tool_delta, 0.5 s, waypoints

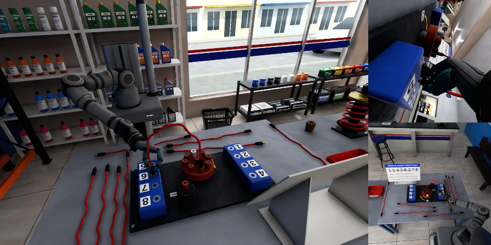R -134 448 476, 14 51 -85, 98 -16 6, 9, tips 8 26 104, 20 46 104, 3 49 106. Base. Camera 531, -2 48 88, 100 5 0

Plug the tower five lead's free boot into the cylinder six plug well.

R511495506497500506491t508526489i498487494m501486493 B500500500
